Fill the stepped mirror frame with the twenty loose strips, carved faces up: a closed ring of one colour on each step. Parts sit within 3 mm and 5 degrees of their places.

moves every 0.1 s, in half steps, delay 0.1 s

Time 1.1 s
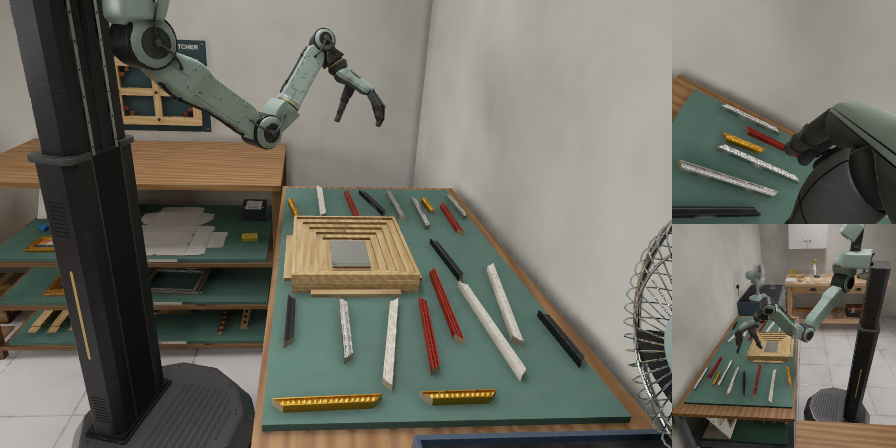C524 R522580637500600500598500480115t519487648i527625649m505626650r484626645e448582593

hold
Rm500498500
Ri497500500m500477498r500488501
Ri495500500m501448482r500451492
Ri493500499m502435455r502430465
Rm502453449r503440438
Rm502479464r504471444
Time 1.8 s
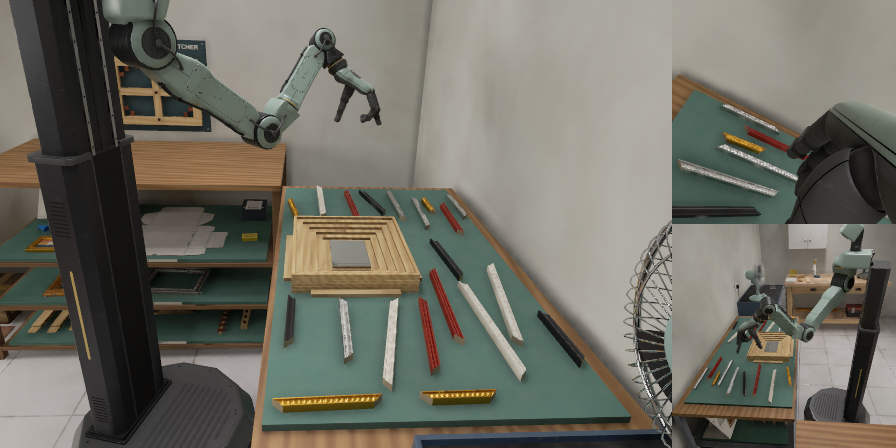C524 R521580637500600500598500480086t519487648i521622649m506563619r484563625e448582593

Rm501495486r501494469
Rm500498492
Rm500500494r500500498
B495500500
B483500500
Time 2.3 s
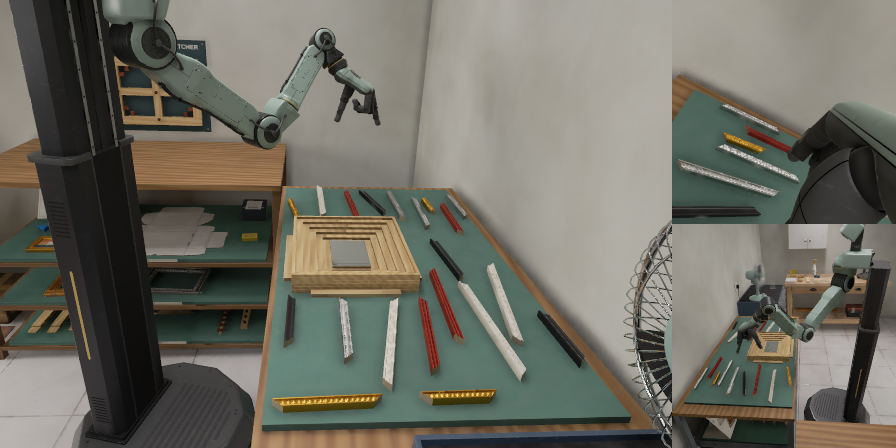C524 R521580637500600500598500480080t520487647i520621650m508552590r487548580e448582593

B471500500
B464500499
B466500499
B477500500
B492500502
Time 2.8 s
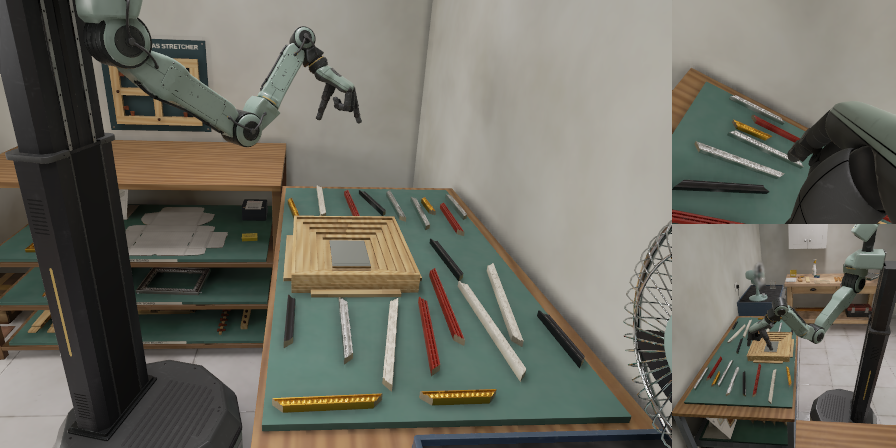C524 R504579640501600500598499480081t520487647i520621650m508553590r487548580e432582596

B501500511
B502500525
R498500503 B500500538
B500500548
R491496504 B500500553
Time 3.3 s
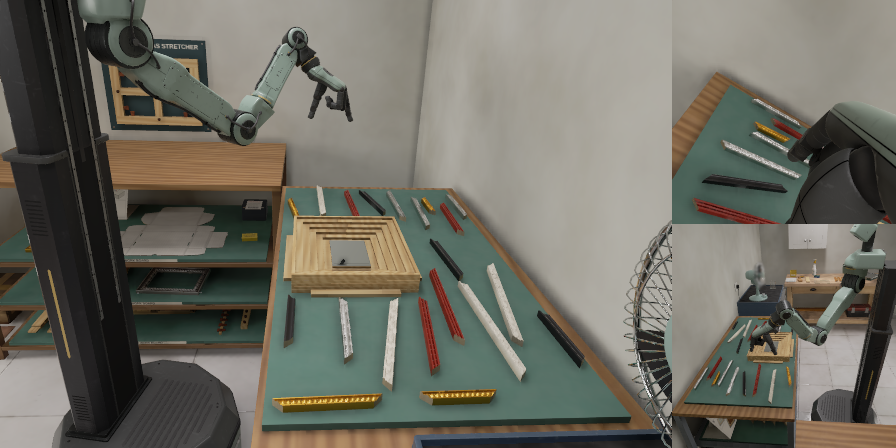C524 R497580652500600500599500489080t520487647i520621650m508553590r487548580e429582601

B500500554
B500500550
B500500542
B500500531
B500500518
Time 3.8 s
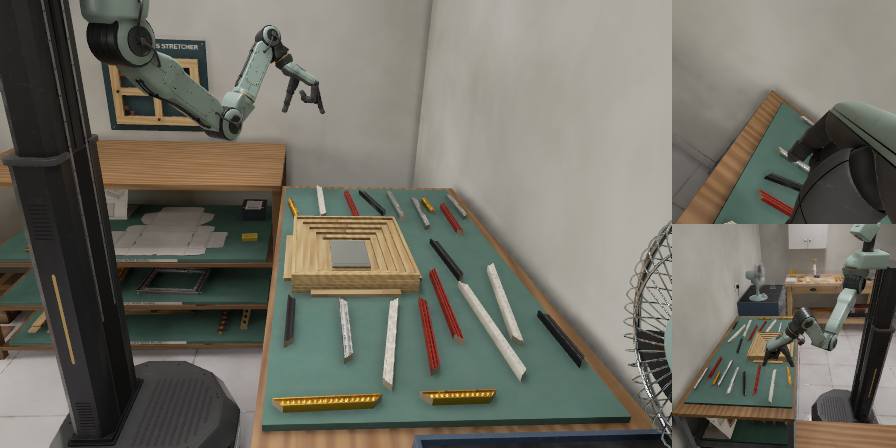C524 R473580676500600500600500507081t520487647i520621650m508553590r487548580e415582614

R505500496 B503500506
B513500499
B527500498
B539500498
B544500498
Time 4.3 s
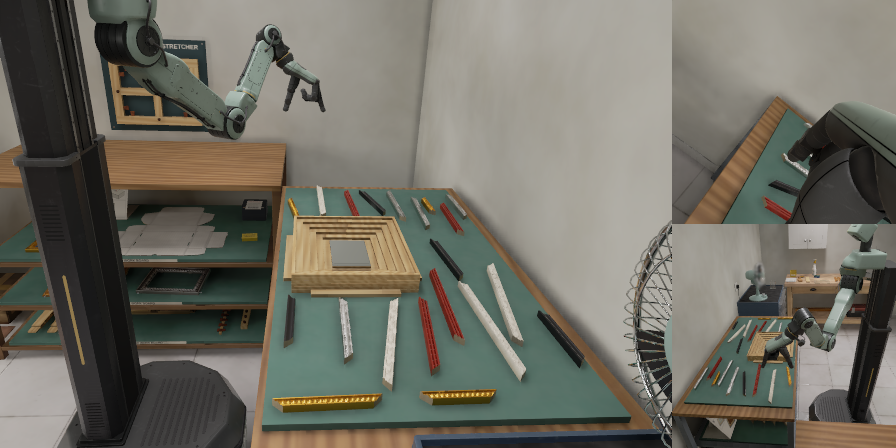C524 R481579679501600500600499509080t520487647i520621650m508553590r487548580e424582616

B543500498
B535500499
B521500500
hold
hold
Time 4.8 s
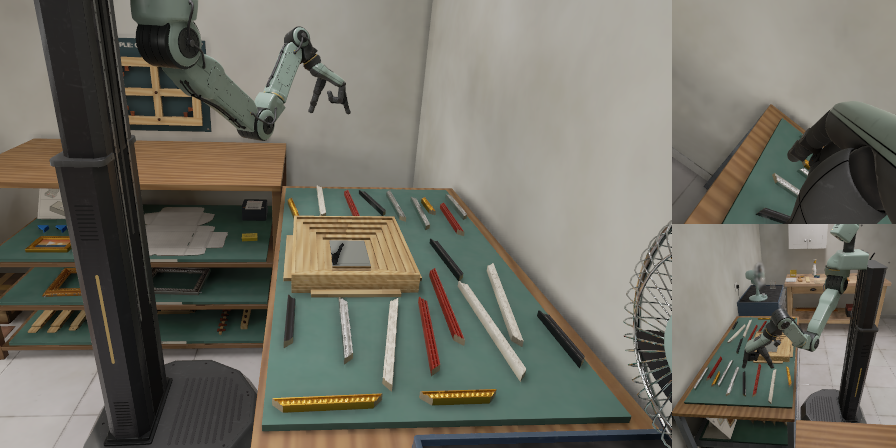C524 R498580680499600500600501509080t520487647i520621650m508553590r487548580e439582618

hold
hold
hold
hold
hold
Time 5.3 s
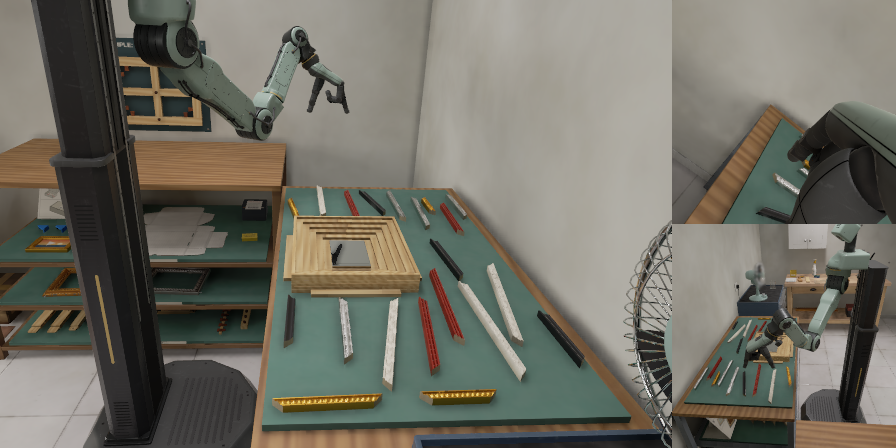C524 R497580680500600500600500509080t520487647i520621650m508553590r487548580e439582618

R496498500
hold
hold
R509504496t500503501i500498500
R518512490t500506501i500495500
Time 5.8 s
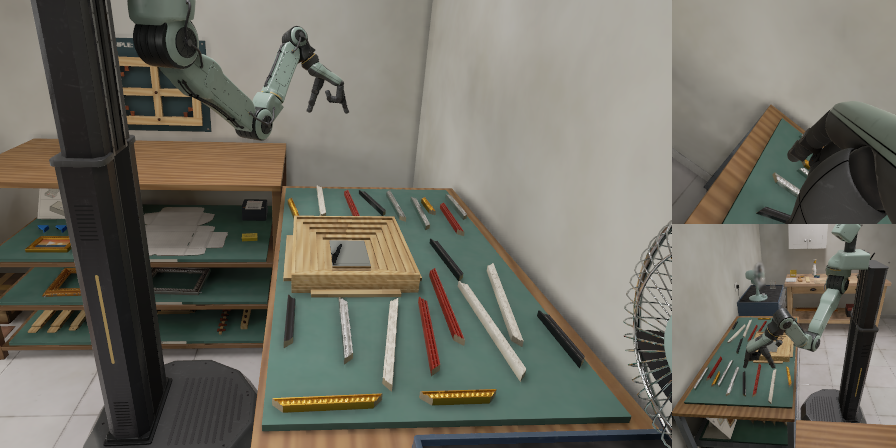C524 R497580680500600500600500509080t520487647i520621650m508553590r487548580e439582618

R543528475t500509501i500493500
R572544462503500499500t500510501i500495499
R595558450504500500500t500510500
R607566443505500499500t500511500i500495499
R609570439t500510499i500493499
